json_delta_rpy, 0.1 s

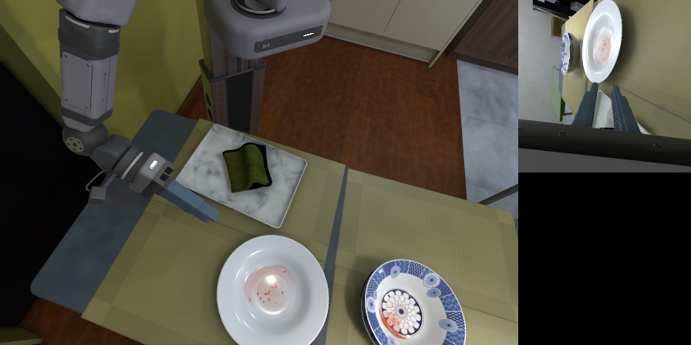R 425 -289 848, 67 54 -51, -36 -36 -86, 25. Camera 627 -313 1395, -40 27 -88, 45 89 7

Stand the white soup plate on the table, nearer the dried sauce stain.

{"arm": {"position": {"x": 9.7, "y": -6.7, "z": -13.0}, "rotation": {"roll": 2.4, "pitch": -1.6, "yaw": -2.6}}}
